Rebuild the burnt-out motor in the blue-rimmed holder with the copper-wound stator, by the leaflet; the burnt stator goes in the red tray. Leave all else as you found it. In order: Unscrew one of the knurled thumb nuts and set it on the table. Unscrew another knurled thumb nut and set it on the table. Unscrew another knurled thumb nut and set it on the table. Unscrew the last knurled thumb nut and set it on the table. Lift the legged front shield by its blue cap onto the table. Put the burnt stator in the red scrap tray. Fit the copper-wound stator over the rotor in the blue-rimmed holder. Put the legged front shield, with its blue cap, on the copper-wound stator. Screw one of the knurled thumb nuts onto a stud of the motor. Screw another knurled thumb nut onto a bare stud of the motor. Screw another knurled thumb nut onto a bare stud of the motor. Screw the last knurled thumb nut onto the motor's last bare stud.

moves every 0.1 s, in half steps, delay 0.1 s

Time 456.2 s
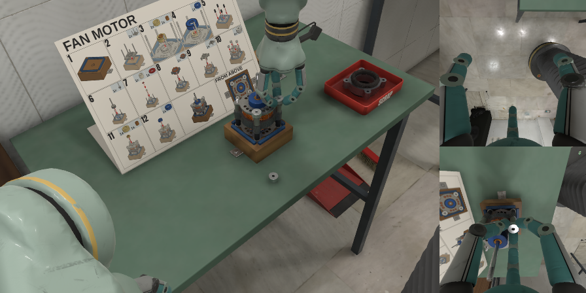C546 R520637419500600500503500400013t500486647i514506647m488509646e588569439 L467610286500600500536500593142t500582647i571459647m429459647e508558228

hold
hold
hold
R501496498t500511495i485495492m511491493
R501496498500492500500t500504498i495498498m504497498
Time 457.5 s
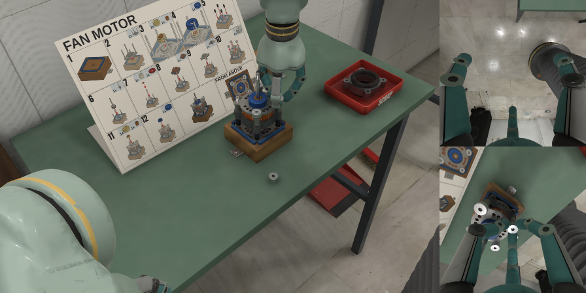C546 R520637419500600500571500429013t500486646i512507646m486508646e588567439 L467610286500600500536500593142t500582647i571459647m429459647e508558228

R501496498500624500500i489492494
R501496498500634500500i487494493
R501498498499602502500m511492494
R503498499499560502500
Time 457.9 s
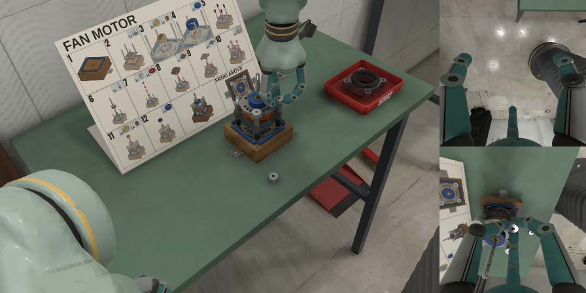C546 R520637419500600500517500401014t500486646i515505647m488509646e588569439 L467610286500600500536500593142t500582647i571459647m429459647e508558228

Ri485495492m509491494
hold
Rt500510495i484495492m509490494
Rt500512494i482495491m511489493
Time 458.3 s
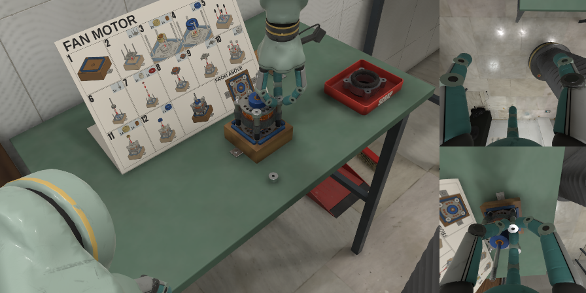C546 R520637419499600500500500400014t500486646i515505646m488509646e588570439 L467610286500600500536500593142t500582647i571459647m429459647e508558228

Rt500509495i486495493m509491494
Rt500503499i495498498m503497498
R501496498500492500500t500499500i501500500m500501500
R501496498500454500500t500498500i502501500m498501500
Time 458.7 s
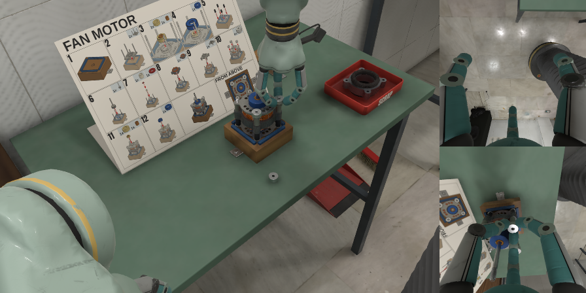C546 R520637419499600500501500400016t500485647i516506647m487510646e588570439 L467610286500600500536500593142t500582647i571459647m429459647e508558228

R501498498500410500500t500498500e491486492
R503498499500374500500
R503498499502366501500t500504500i494500500m502497501
R503496499502398501500t500505500
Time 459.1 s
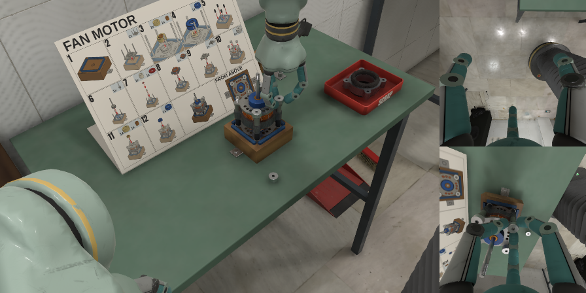C546 R520637419500600500553500416018t500484647i516507647m486510646e588567439 L467610286500600500536500593142t500582647i571459647m429459647e508558228

R503498499502448501500t500505500i498502500m498500500
R501498498500522500500t500503498i495497497m505498497
R502498497500582500500t500508495i488492493m513494493
R502498497498624499500t500513493i483488489m519490489
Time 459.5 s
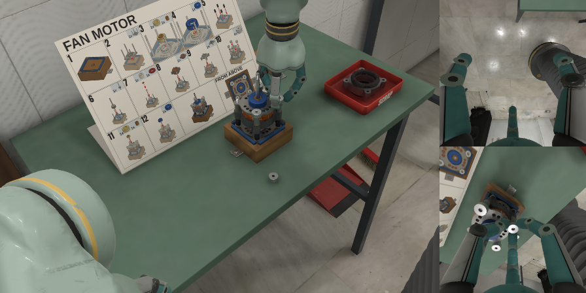C546 R520637419500600500559500419015t500486647i514507647m486509646e588567439 L467610286500600500536500593142t500582647i571459647m429459647e508558228

R504496498500634500500t500513493i482489489
R503496499500602500500i481491489m515490491
R504496498500560500500i480494489m513489491
Rt500511494i483498492m510489493
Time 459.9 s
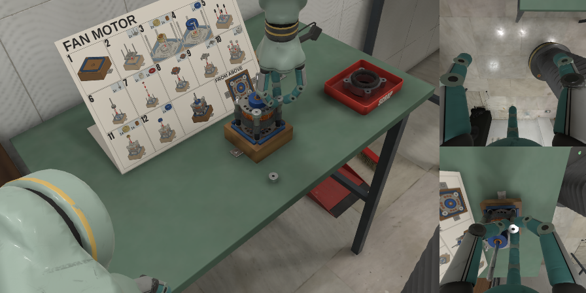C546 R520637419500600500506500400013t500486646i515502646m490511645e588569439 L467610286500600500536500593142t500582647i571459647m429459647e508558228

Rt500509496i485501494m507489495
Rt500510495i483500493m508487494
Rt500512494i481499492m510485492
Rt500510495i485498493m510491493
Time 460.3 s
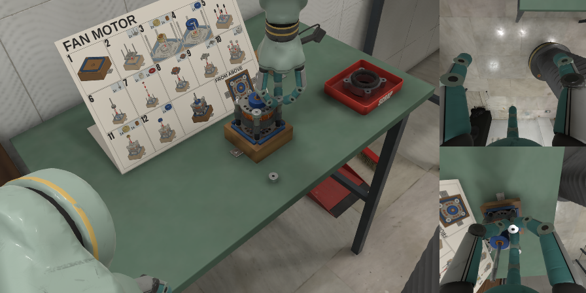C546 R520637419500600500500500400013t500486646i514503646m489510646e588569439 L467610286500600500536500593142t500582647i571459647m429459647e508558228

R501496498t500503499i495499498m503497498
R501496498500492500500t500499500i501500500m500501500
R501496498500454500500t500498500i502501500m498501500
R501496498500410500500t500498500
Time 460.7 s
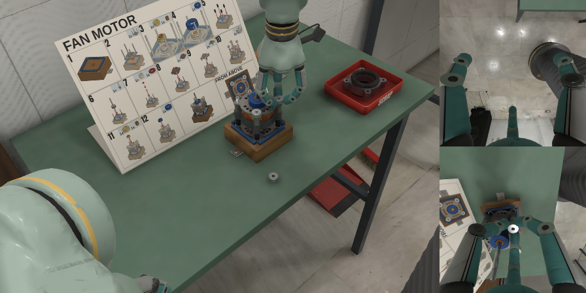C546 R520637419500600500502500400016t500484647i516503646m488512646e588569439 L467610286500600500536500593142t500582647i571459647m429459647e508558228

R503496499500374500500
R503498499502366501500i494502500m501495501
R503498499502398501500i497504500
R503498499500448500500m502495500
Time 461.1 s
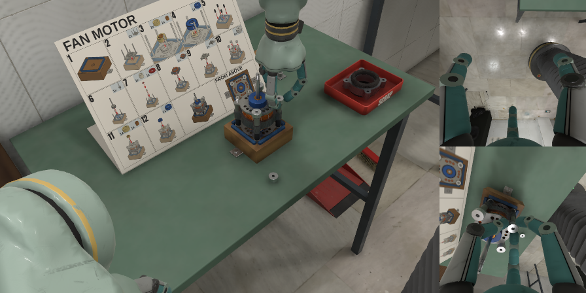C546 R520637419500600500560500420018t500483647i516506647m487510647e588568439 L467610286500600500536500593142t500582647i571459647m429459647e508558228

R503498499500520500500t500505498i492498496m505496496
R503498499500582500500t500510496i486493493m511493493e494506498
R503498499500624500500t500510496i486493493m511493493
R503498499500636500500
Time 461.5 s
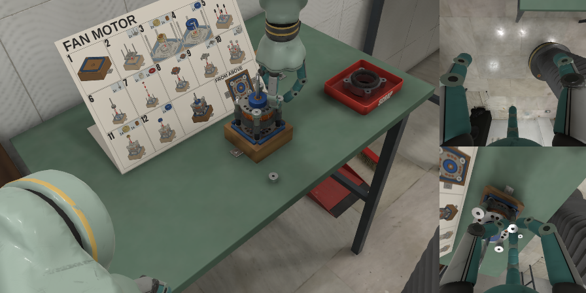C546 R520637419500600500544500410014t500485646i514506646m488509646e588568439 L467610286500600500536500593142t500582647i571459647m429459647e508558228

R503498499500604500500i486495493m510491493
Ri485496493m509489494
R503496499t500509495i484496492m509488493
Rt500511494i482496491m510487492
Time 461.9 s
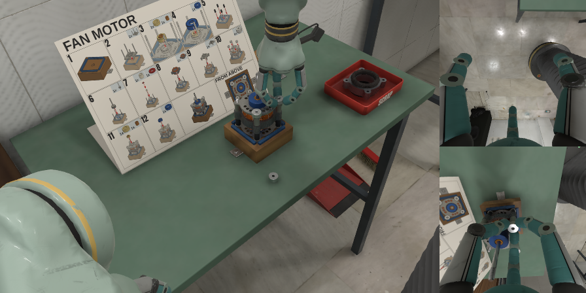C546 R520637419500600500502500400014t500485646i515505646m489510646e588569439 L467610286500600500536500593142t500582647i571459647m429459647e508558228

Rt500512494i480495490m512486491
hold
Rt500509496i485495493m510490494
Rt500503499i495498498m503496498
Rt500499500i501500500m499500500
Rt500498500i502501500m498501500
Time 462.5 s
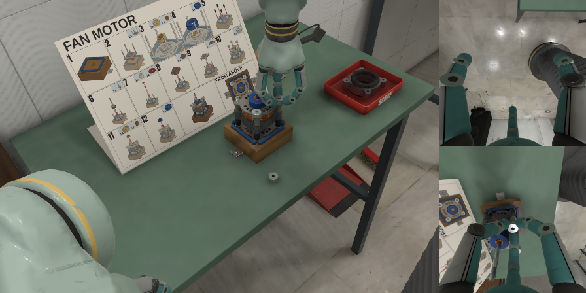C546 R520637419500600500500500400015t500485646i515505646m489510646e588569439 L467610286500600500536500593142t500582647i571459647m429459647e508558228

Rt500498500i502502500m498501500
hold
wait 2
Rt500499500i500501500m498499500
Ri500502500
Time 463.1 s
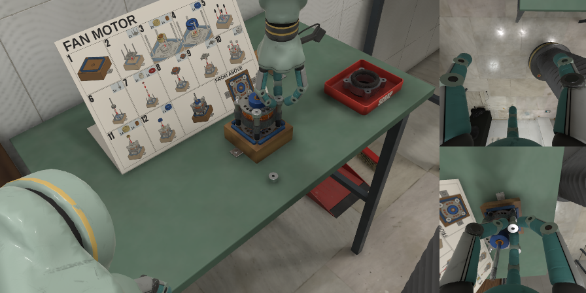C546 R520637419500600500500500400021t500482646i518508647m485511646e588569439 L467610286500600500536500593142t500582647i571459647m429459647e508558228

R503494499t500497500i501503500m496500500
R503480499
R502462497499502502500
R498448480499510502500t500499500
R494448461500520500500
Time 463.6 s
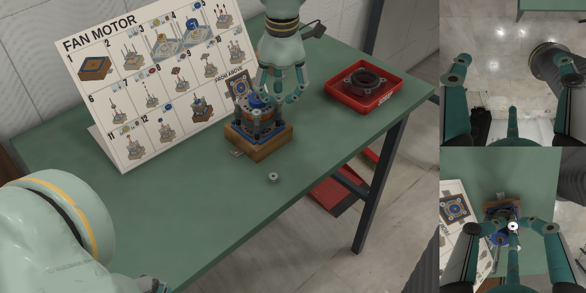C546 R520634419500600500499500400026t500479646i518510647m482511646e588568439 L467610286500600500536500593142t500582647i571459647m429459647e508558228

R490470430500534500500
R486498406500546500500
R484532391500554500500e439520469
R484558391500556500500e433532465
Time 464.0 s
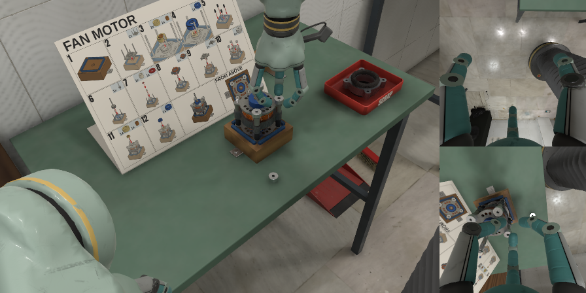C546 R518631406499600500477500403026t500479646i519510647m482511646e582566435 L467610286500600500536500593142t500582647i571459647m429459647e508558228

R486582399500550500500e433548465
R490598415500542500500e439564469
R493608439500530500500
R497606463497520501500
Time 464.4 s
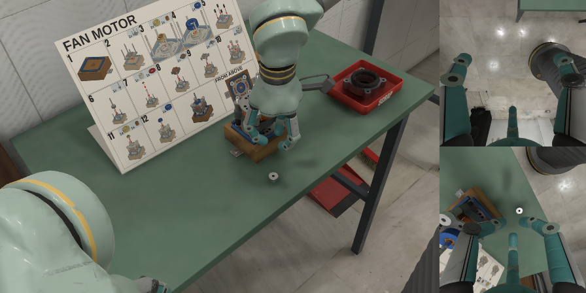C546 R516643393500600501455501411026t500479646i519510647m482511646e575571431 L467610285500600500536500593142t500582647i571459647m429459647e508558228

R500588481
R502564494
R502536497
R503516499
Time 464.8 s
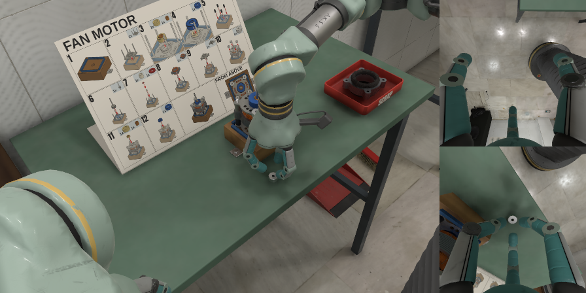C546 R515657389500600500450500414026t500479646i519510647m482511646e571582430 L467610286500600500536500593142t500582647i571459647m429459647e508558228

hold
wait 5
R502498501
hold
hold
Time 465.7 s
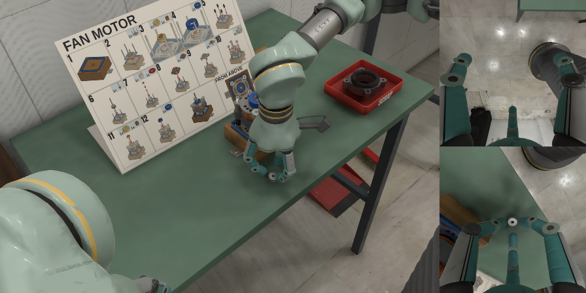C546 R515658389500600500450500414026t500479646i519510647m482511646e571583430 L467610285500600500536500593142t500582647i571459647m429459647e508558228

hold
R502510501
R503520502
R504528500
R503526499
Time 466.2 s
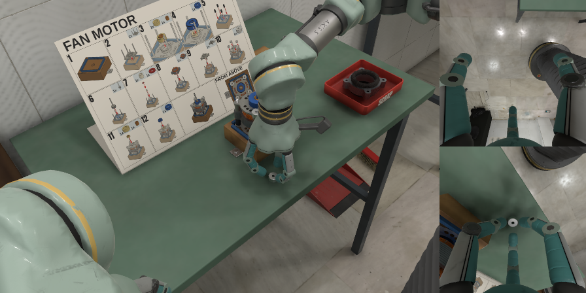C546 R515660389500600500450500414026t500479646i519510647m482511646e571584430 L467610285500600500536500593142t500582647i571459647m429459647e508558228

R503518499
hold
R503502499502500501500
Rt500503500i496498500m502498500
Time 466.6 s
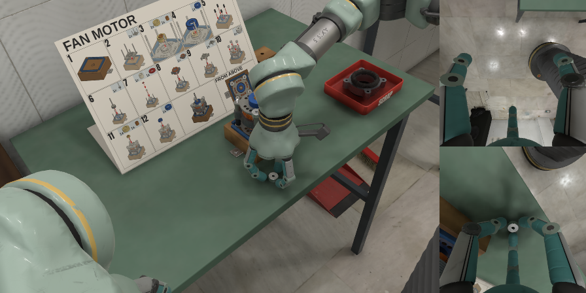C546 R515663389500600500450500414026t500479646i519510647m482511646e571587430 L467610286500600500536500593142t500582647i571459647m429459647e508558228

Rt500504500i495498500m503497500
Rt500504500i495498500
Rt500504500i495497500m503498500
Rt500504501i495497500m504498501
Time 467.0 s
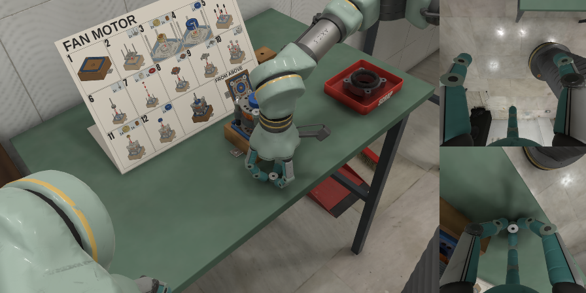C546 R515664389500600500450500414018t500483646i514508647m484509646e571587430 L467610285500600500536500593142t500582647i571459647m429459647e508558228

Rt500499500i500500499m504498500
R502498501t500503498i495497497m504498498
Rt500507496i490494494m508496495
hold
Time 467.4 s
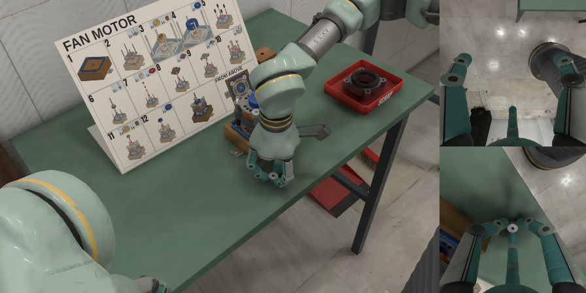C546 R515664389500600500450500414016t500484646i513508647m486508647e571587430 L467610285500600500536500593142t500582647i571459647m429459647e508558228

Rm507496496
hold
hold
R503476499
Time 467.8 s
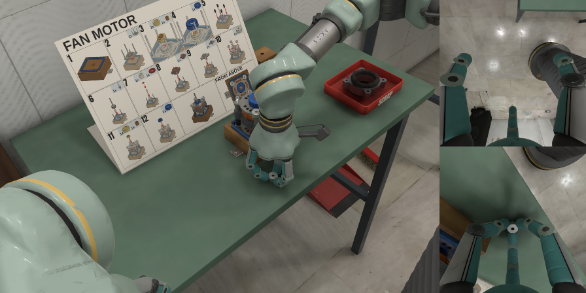C546 R515664390500600500450500414015t500484646i513507647m486508646e571587430 L467610286500600500536500593142t500582647i571459647m429459647e508558228

R502450501500498500500
R497414508500486500500
R495386516500472500500
R487370528500450500500
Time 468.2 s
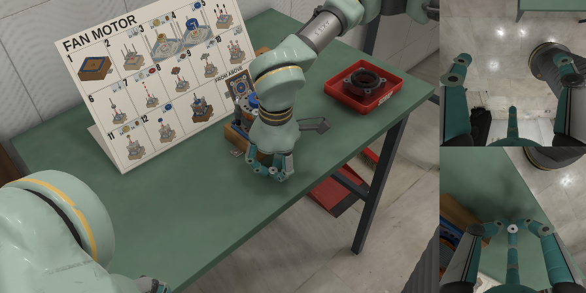C546 R515658390500600500451500413015t500484646i513507647m486508646e571583430 L467610286500600500536500593142t500582647i571459647m429459647e508558228

R483366539500430500500
R477378547500416500500
R477392552501408498500
R476408553501404498500t500508496i489494494m509495495
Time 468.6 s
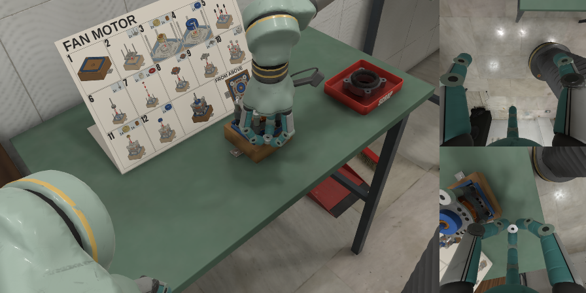C546 R512638395499600500482500402015t500484646i513507647m486507646e574570430 L467610285500600500536500593142t500582647i571459647m429459647e508558228

R476418553500402500500t500509496i488493494m510495494
R473430554500402500500i488493493m511494494
R473440554500402500500
R473450554500402500500
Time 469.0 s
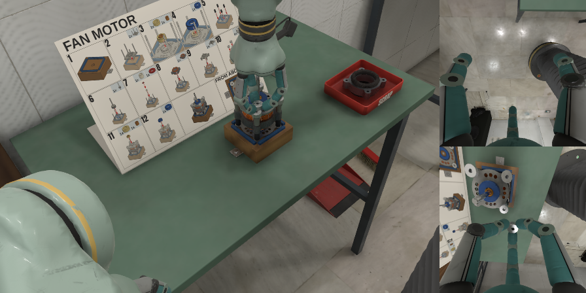C546 R508624404500600500534500406014t500485646i513507646m487507646e575561428 L467610286500600500536500593142t500582647i571459647m429459647e508558228

R475458555500402500500
R476470553502402501500
R476482553502404501500
R477504552502406501500
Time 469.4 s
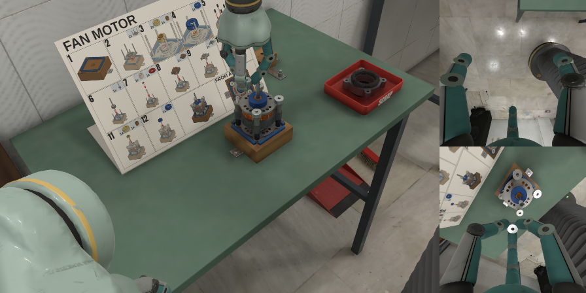C546 R503618413500600500577500436014t500485646i513507646m486507646e573557425 L467610286500600500536500593142t500582647i571459647m429459647e508558228

R477528547500412500500
R485558535500434500500
R491580522500458500500
R498580511t500507497i490494495m509496496
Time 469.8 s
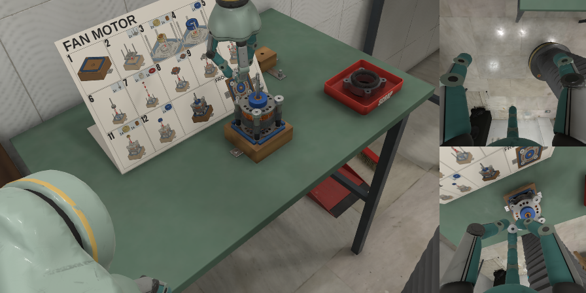C546 R499621420500600500598500479014t500485646i513507646m486507646e570559424 L467610286500600500536500593142t500582647i571459647m429459647e508558228

R501564506t500506498i492495496m507497497
R503538502
Rt500506497
R504504498
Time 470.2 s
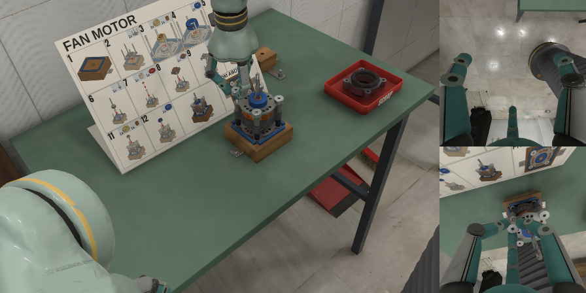C546 R498632422501600500599499487015t500484646i513507647m486508646e569565425 L467610286500600500536500593142t500582647i571459647m429459647e508558228

hold
hold
hold
hold
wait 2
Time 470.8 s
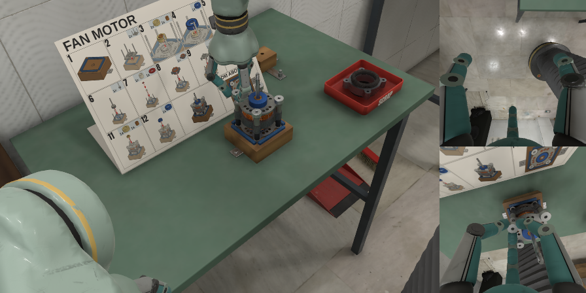C546 R499633422500600500599500487015t500485646i513507647m486508646e569566425 L467610286500600500536500593142t500582647i571459647m429459647e508558228

hold
R504498498
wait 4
R503498502499500502500
R503500502
R503502502
R503504499
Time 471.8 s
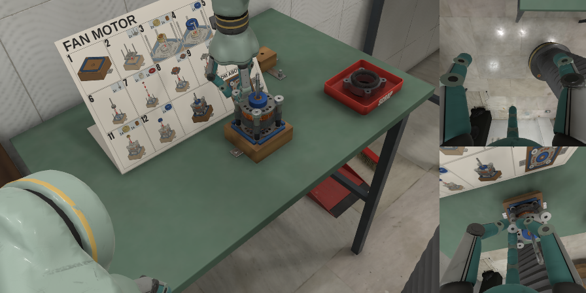C546 R499633422500600500599500487015t500485646i513507647m486508646e569566426 L467610286500600500536500593142t500582647i571459647m429459647e508558228

R503504499
R503506499
R503506499
R503508499
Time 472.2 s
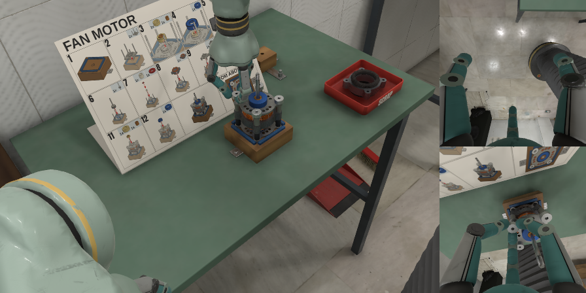C546 R499634422500600499599500487015t500485646i513507647m486508646e569567426 L467610286500600500536500593142t500582647i571459647m429459647e508558228

R503508499
R503508499
R503506499
hold
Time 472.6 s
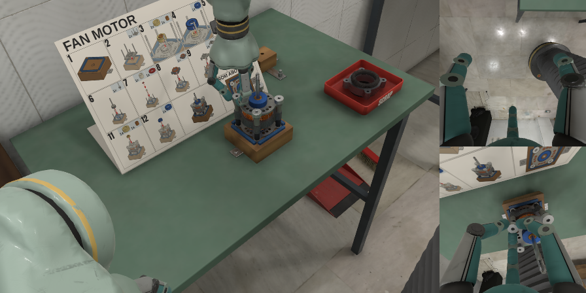C546 R499636422500600499599500487015t500485646i513507647m486508646e569568426 L467610286500600500536500593142t500582647i571459647m429459647e508558228

Rt500507497i490494495m509495495
Ri489493494m510495495
Rt500508496i488492493m511494494
hold
R503502499
hold
R503500499500520500500
R503498499500554500500
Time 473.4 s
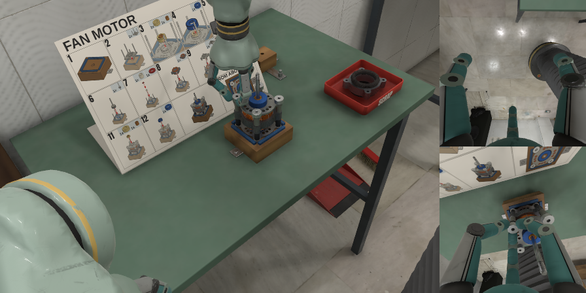C546 R499636422500600500599500487014t500485645i513507646m487508646e569568426 L467610285500600500536500593142t500582647i571459647m429459647e508558228

R503498499500588500500
R503498499500608500500
R503498499500596500500t500504498i493497497m505496497
R504496498500564500500t500499500i499501500m500499500
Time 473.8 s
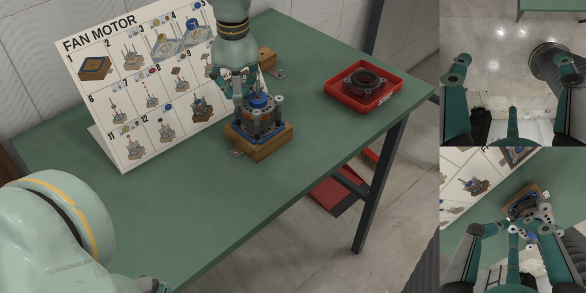C546 R499636422500600500580500440014t500485646i514505646m488509646e569569426 L467610286500600500536500593142t500582647i571459647m429459647e508558228

R504494498500506500500t500498500i501502500m498500500
R504496498500438500500t500499500
R504496498500386500500
R504496498500356500500
